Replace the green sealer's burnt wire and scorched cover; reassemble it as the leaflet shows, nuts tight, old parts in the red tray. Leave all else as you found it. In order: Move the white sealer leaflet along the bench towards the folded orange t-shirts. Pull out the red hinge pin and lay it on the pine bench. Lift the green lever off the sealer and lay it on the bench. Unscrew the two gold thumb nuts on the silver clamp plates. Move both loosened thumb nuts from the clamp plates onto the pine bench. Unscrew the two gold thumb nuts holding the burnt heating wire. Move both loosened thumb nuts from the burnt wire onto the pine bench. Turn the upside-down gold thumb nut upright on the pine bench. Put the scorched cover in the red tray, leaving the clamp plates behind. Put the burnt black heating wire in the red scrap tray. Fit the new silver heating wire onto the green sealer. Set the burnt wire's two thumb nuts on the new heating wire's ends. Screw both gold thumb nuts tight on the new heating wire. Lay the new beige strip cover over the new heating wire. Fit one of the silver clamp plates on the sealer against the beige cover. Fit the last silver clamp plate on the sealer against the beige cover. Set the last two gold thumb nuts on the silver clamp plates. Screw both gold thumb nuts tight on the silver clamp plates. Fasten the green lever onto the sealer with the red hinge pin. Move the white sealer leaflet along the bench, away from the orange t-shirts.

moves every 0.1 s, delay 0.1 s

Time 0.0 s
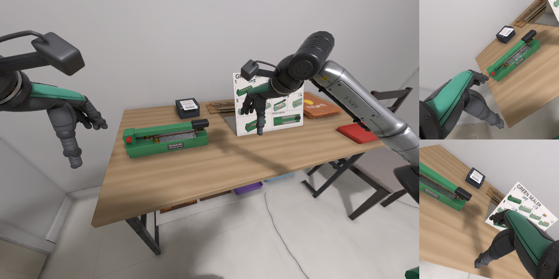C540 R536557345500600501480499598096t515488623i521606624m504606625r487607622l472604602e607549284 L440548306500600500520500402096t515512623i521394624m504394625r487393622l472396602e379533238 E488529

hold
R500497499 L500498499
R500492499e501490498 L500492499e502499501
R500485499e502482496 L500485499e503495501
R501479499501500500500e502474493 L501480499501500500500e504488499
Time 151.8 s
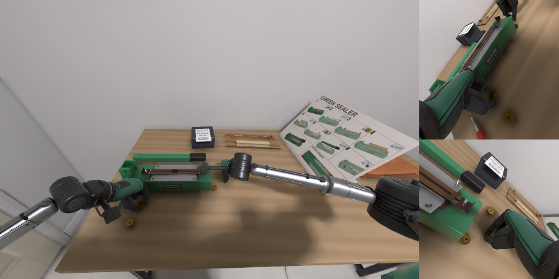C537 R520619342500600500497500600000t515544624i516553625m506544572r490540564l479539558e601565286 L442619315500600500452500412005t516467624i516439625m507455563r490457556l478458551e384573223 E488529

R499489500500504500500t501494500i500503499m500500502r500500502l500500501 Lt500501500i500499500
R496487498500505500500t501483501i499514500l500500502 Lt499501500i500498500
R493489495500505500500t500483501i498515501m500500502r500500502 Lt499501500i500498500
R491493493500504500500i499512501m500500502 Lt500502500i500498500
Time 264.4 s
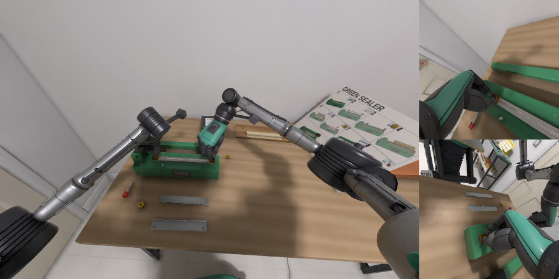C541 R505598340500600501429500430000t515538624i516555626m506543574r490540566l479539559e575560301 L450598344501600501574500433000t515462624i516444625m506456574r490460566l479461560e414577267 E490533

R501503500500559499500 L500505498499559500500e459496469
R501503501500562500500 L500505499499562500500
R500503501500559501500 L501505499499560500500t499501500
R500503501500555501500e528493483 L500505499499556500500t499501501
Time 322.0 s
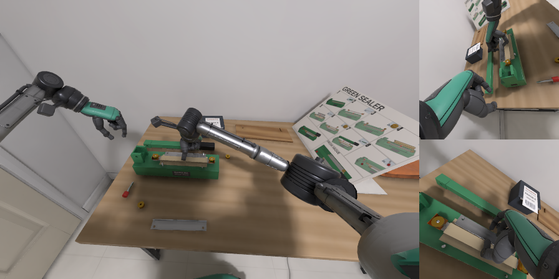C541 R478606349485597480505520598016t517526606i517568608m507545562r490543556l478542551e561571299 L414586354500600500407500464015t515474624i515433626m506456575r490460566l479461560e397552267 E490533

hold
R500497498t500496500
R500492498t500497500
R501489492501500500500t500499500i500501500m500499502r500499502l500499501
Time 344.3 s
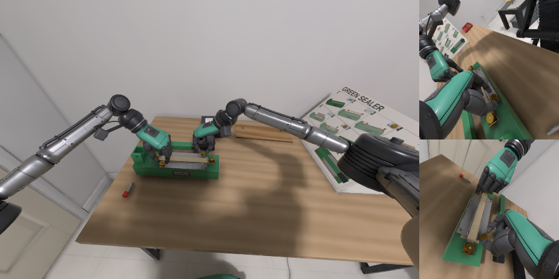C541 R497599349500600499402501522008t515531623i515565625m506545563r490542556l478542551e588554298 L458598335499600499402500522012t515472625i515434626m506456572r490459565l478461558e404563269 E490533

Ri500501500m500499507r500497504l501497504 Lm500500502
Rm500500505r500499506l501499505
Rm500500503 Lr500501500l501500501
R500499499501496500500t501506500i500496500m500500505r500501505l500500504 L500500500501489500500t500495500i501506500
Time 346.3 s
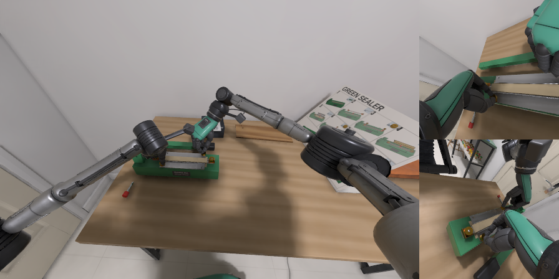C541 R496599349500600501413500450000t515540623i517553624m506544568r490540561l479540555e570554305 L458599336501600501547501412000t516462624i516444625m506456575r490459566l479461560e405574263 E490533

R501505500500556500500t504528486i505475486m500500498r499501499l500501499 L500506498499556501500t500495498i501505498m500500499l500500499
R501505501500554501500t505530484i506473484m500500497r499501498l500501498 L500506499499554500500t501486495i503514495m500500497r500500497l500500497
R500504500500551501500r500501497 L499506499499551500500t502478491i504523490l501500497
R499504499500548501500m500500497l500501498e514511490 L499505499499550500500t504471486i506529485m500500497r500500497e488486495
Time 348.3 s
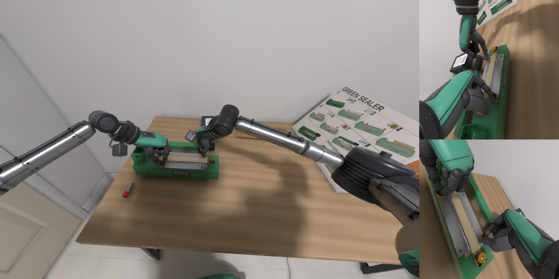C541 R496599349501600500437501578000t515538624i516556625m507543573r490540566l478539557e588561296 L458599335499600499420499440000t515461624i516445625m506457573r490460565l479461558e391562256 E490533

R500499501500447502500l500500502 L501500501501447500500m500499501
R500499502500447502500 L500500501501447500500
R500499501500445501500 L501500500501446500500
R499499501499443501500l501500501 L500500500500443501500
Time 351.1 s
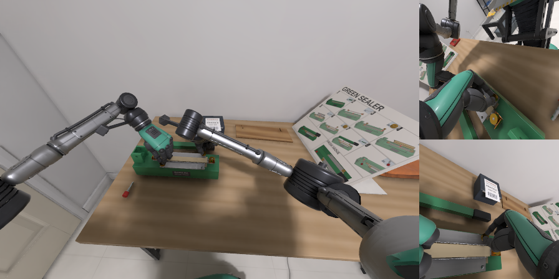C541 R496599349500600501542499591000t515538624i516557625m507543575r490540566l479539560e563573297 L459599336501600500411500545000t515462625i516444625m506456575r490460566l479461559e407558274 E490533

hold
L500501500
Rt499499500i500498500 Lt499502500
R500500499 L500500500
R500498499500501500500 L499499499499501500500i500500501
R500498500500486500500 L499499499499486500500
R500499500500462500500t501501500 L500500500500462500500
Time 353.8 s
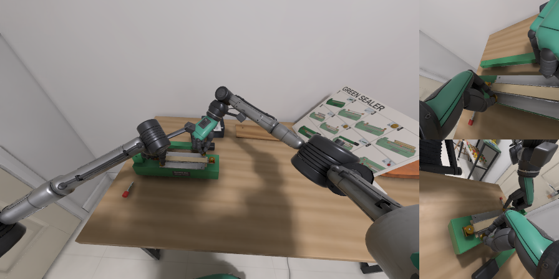C541 R496600349499600501419500441000t515538624i516555625m507543575r490540566l479539560e567560303 L458599336500600501556501417000t515462625i516444625m506456575r490460566l479461559e404569265 E490533

R501506501500547499500e544513484 L500507499499547500500
R501505501499558500500e550511480 L500507499499558500500
R501505501499558501500e543508480 L500507499499558499500
R501506500499555501500e530509482 L500507499499556499500t500501500e477482481
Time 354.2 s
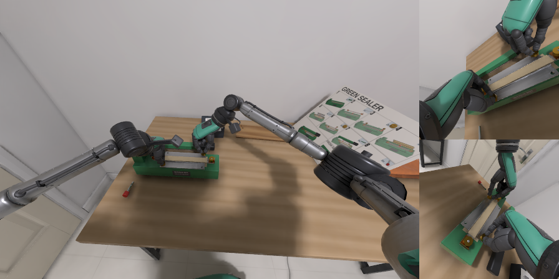C541 R496599350500600501400500500000t515538624i516555625m507543575r490540566l479539560e580563299 L458599336500600500497500400000t515462624i516444625m506456575r490460566l479461559e394566258 E490533

R501505500500553500500i499502500e518509486 L499507499499553499500i500501501e485483490
R501505500500553500500 L499507499500552499500t501501500
R500505500500552500500 L499507500500552499500
R500505500499553500500t500499501 L499507500499553500500
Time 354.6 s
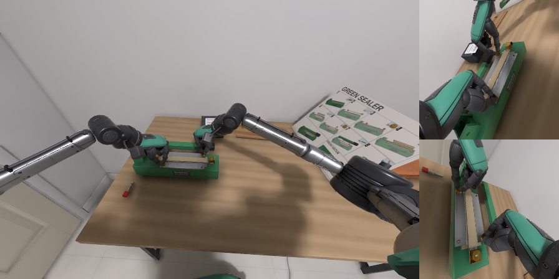C541 R496600350500600501427499569000t515539624i516556625m507543575r490540566l479539560e588566294 L458599336500600501429501430000t515462624i516445626m506456575r490460566l479461559e388559254 E490533

R499505500499556500500 L499507500499556500500i500499500
R499505500499560500500i500500501 L499507500499560500500
R499505500499563499500t500498500 L499507500499562500500
R500505500499559499500e447508509 L499506500499559500500t499500500i500498500
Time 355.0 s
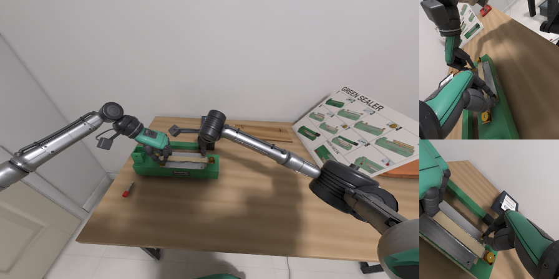C541 R496599350498600501500499600000t514539625i516556626m507543575r490540566l479539560e578571295 L459599336501600501400500503000t516463624i516445626m506456575r490460566l479461559e396560264 E490533

R499501500500538499500t501498500e465502506 L499503500499538500500
R500498499500511499500t501498500 L499500500499512500500i500498500
R500498500500479499500t501499500 L500499500500479501500t498500500
R500498500500453499500t500501500 L500499500500453501500e465505469
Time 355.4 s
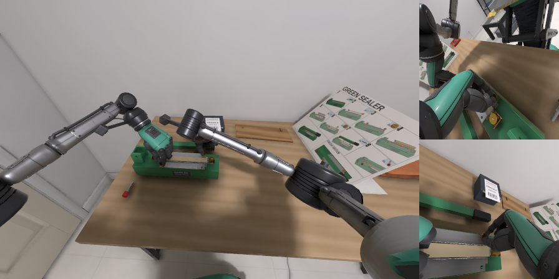C541 R496599349499600501538500592000t515537624i516556626m507543575r490540566l479539560e564573297 L459599335501600500409501542000t516462624i516444626m506456575r490460566l479461559e407557273 E490533

R500499499500441500500 L499499499500440500500
R500499498500438501500i500500499 L500500498500438499500
R500499499500441501500 L500500499500441499500t501500500
R501499500500444501500 L501500499500445499500e483501475
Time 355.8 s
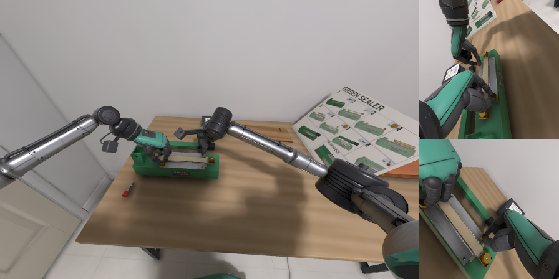C541 R496599349501600500458500591000t515538624i516556626m507543575r490540566l479539560e581570294 L458599335500600500408500461000t514462624i516443626m506456575r490460566l479461559e393559260 E490533

R501499501500445501500 L502500500501446500500i500501500e497518482
R501499501500444502500 L501500500501445500500e509530491
R500500501500443502500 L500500500501443500500
R499500501500442501500 L500500501500441500500i500501500
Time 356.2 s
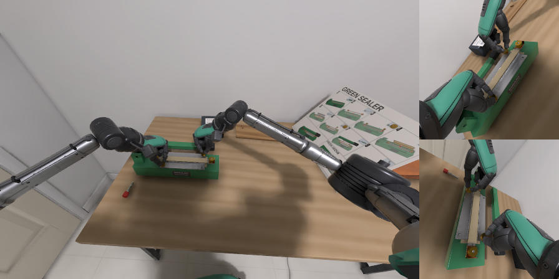C541 R497599349501600501406501534000t515538624i516556625m507543575r490540566l479539560e587565294 L458599335501600500463500407000t515462624i516443626m506456575r490460566l479461559e390565252 E490533

R499499501499441501500 L500500501500440501500
R499499500499439500500 L500500500500439501500
R499501499499449501500 L500501500500449501500
R499504499500472500500 L501505499500472501500
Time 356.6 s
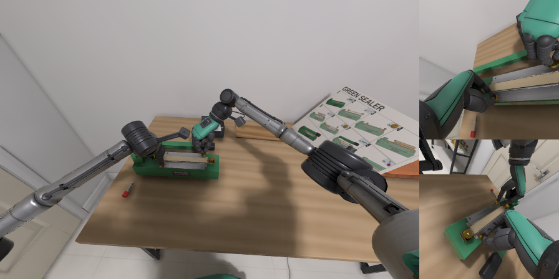C541 R496599349500600501412500452000t515538624i516556625m507543575r490540566l479539560e573562301 L458599335502600501545500411000t515462624i516444626m506456575r490460566l479461559e401573260 E490533

R500506499500503500500 L501507499499502502500
R501506499500534499500e533510489 L500507498499534502500
R501505500499553499500i500500501 L500507499498554501500i500499500
R501505500499560500500 L500507498498560501500t499500500
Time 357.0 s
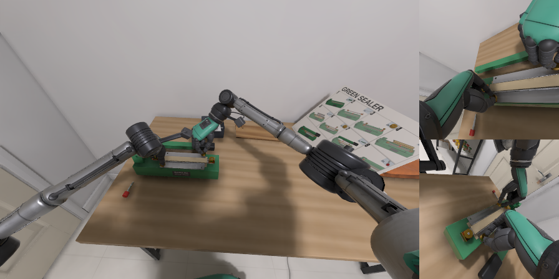C541 R496600350500600501406500466000t514538624i516556625m507543575r490540566l479539560e571562302 L458600336500600501530501405000t516462624i516444626m506456575r490460566l479461559e403574261 E490533

R501505501500560500500 L500507498499559500500
R501506501500557500500 L499507499499557500500
R500506500500556501500t501499500 L499507499499556500500
R501506500500556501500i499501500 L499507500499556500500
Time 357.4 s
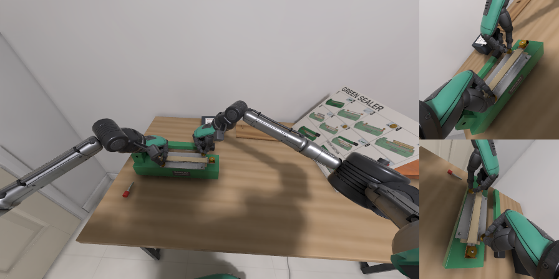C541 R496600350500600501416500555000t514538624i516555626m507543575r490540566l479539560e588565294 L459600336500600501442500418000t515462624i516444625m506456575r490460566l479461559e391566253 E490533

R500506500499557500500 L498507500499557499500
R500506500499559500500t501499500i499501500 L498507500499559500500
R500505500500561500500i500501500 L499507501499561500500t499501501
R500505500500563500500e453511511 L499507501499563500500
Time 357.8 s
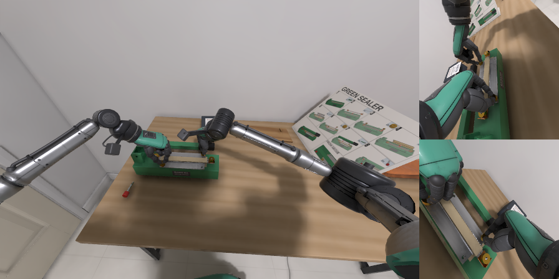C541 R496600350499600501473499596000t515538624i516556626m507543575r490540566l479539560e583569295 L459599336500600501403500477000t515462624i516444625m506456575r490460566l479461559e394565259 E490533

R499505500499562500500e447508510 L499506501499562500500
R499502500499543499500 L499503501500543500500
R499498499 L499500501t498501500
R500498500500485499500 L500499501500485500500
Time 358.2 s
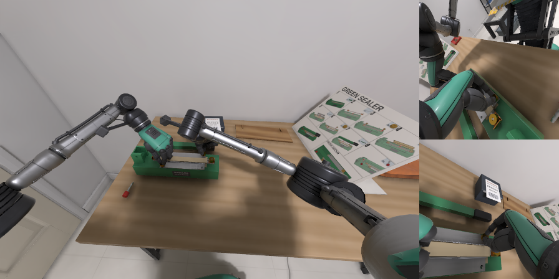C541 R496599349499600500542500591000t515537624i516557626m507543575r490540566l479539560e565572298 L459599335501600501411500545000t516461625i516444625m506456575r490460566l479461559e408561273 E490533

R500498500501457500500 L500499500499458500500t498502500
R501499499501442500500i500499500 L500499499500443500500
R500499498500438501500e549487490 L500499499500439499500
R500499499500439501500t499500500 L500500499501440499500t501500500
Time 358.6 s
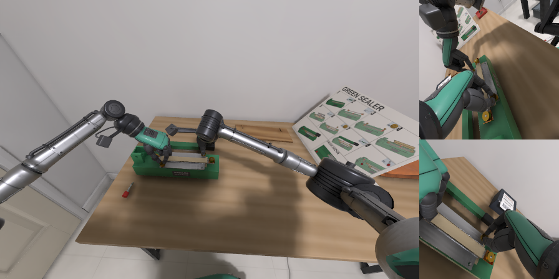C541 R496599349501600500483500599000t516537624i516557626m507543575r490540566l479539560e576570296 L458599336499600500401499487000t514463625i516443626m506456575r490460566l479461559e400564264 E490533

R500499500500442502500 L501500499501442499500t501499500
R500499501500444502500e518480500 L501500499501444499500i500501500e490505481
R501499501500445502500e507477507 L501500500500445499500
R501499501500446501500 L501500500500446500500
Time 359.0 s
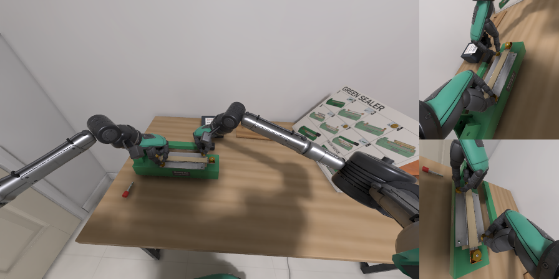C541 R496599349501600501416501554000t515537624i516556626m507543575r490540566l479539560e588564294 L458599335500600500443500418000t514462625i516444626m506456575r490460566l479461559e391566252 E490533

R500499501500445501500 L501500500500445500500
R499499501499444501500 L500500500500443501500
R499499500499441501500 L499500501500441501500
R499500500500444501500 L500501501500444501500
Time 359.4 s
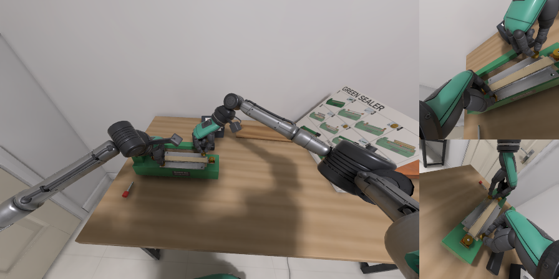C541 R497599349501600501403501477000t515537624i516556626m507543575r490540566l479539560e581560299 L458599335501600500519500402000t515462625i516444626m506456575r490460566l479461559e397571256 E490533

R499503500500465501500 L501504500500465501500
R500506499500493500500 L501506499499492501500
R501506499500525499500e525506492 L500506498499525501500e480493487
R502506500500549499500e546509484 L500507498499549501500e466491474
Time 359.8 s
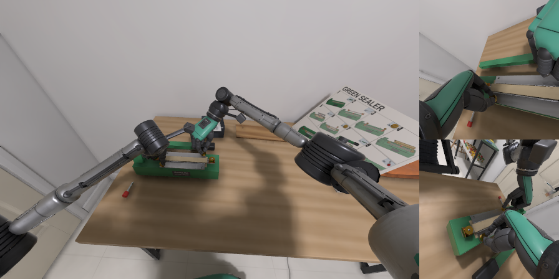C541 R496600349499600501412500452000t514537624i516555625m507543575r490540566l479539560e571559303 L459600336502600501545500411000t515462625i516444626m506456575r490460566l479461559e404575261 E490533

R502505501499558499500t501501500e550508480 L500507498499558501500t501500500
R501506501499558500500e542504481 L500507499499558501500
R501506501500556500500e531501485 L499507499499556501500
R501505500500554500500 L499507499499554500500e484482493
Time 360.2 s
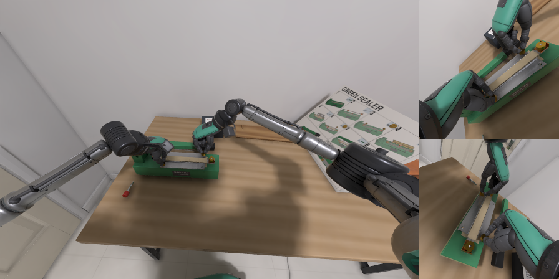C541 R496600350500600501402500521000t514538624i516555625m507543575r490540566l479539560e585560298 L459600336500600501476501403000t515462625i516444626m506456575r490460566l479461559e394570254 E490533

R501506500500553500500t501500500 L499507500499553500500e492484502
R501506501500553500500i500501500 L498507500499553500500t500501499
R501506501500555500500 L498507501499555500500
R500506501500559500500t501500501 L498507501499559500500t499501499
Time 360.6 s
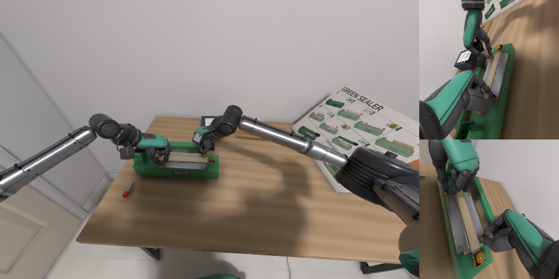C541 R496600350500600501443499582000t515538624i516556625m507543575r490540566l479539560e589561296 L459600336500600501416500446000t516462624i516444626m506456575r490460566l479461559e391564255 E490533

R500505501500562500500i499501500 L499507501499562500500
R500505500499563500500 L499507500499563500500t499500501
R500505500500556499500e450509510 L499506500499556500500i500499500e536485537
R500505500500534498500t500499500 L499506500499534500500t500499501
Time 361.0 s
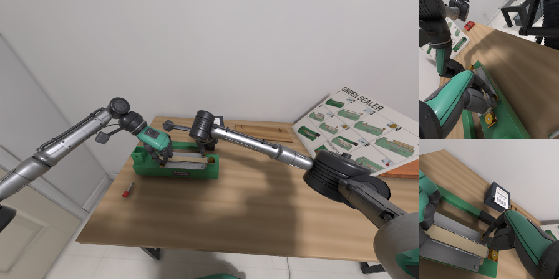C541 R496600350498600500525500597000t515539625i516557625m507543575r490540566l479539560e574566299 L459600336501600501404501529000t515463624i516445625m506456575r490460566l479461559e402563268 E490533

Rt500498500 Li500498500
L499506500
Lt499500500
Ri499500500 L499506500499501500500
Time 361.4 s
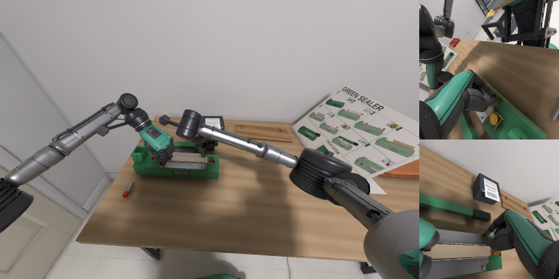C541 R496600350500600501543499590000t515539624i516557625m507543575r490540566l479539560e566567301 L459600336501600501411500546000t515462625i516444625m506456575r490460566l479461559e408559274 E490533

R500504500 L499505500
R500501500t500498501 L499502500
R501498500500493501500i500499501 L499499500499493500500i500500501
R500498500500471501500 L499499500500471500500
